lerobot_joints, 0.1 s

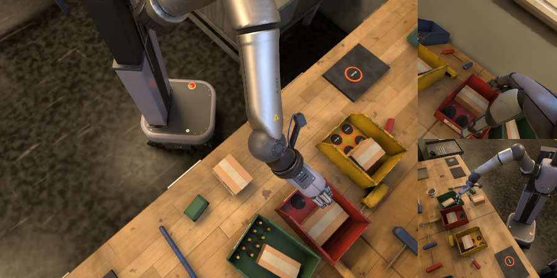R joints 142 18 -57 96 -79 37 101, 457 -541 179, 34 11 -94, 69 -70 17, 81, tips 13 -10 103, 18 87 105, 3 89 106, -10 90 102. Torso joints 769. Camera 224 -648 772, -2 32 -95, 100 6 0
{"j1.pos": 141.6, "j2.pos": 17.5, "j3.pos": -56.7, "j4.pos": 96.3, "j5.pos": -79.0, "j6.pos": 37.4, "j7.pos": 100.7, "grip.pos": 100, "thumb_x.pos": 12.6, "thumb_y.pos": -10.5, "thumb_z.pos": 103.2, "index_x.pos": 17.8, "index_y.pos": 87.2, "index_z.pos": 104.9, "middle_x.pos": 3.2, "middle_y.pos": 89.2, "middle_z.pos": 105.6, "ring_x.pos": -10.4, "ring_y.pos": 90.1, "ring_z.pos": 101.8, "t1.pos": 768.5}

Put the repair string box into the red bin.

{"done": true}
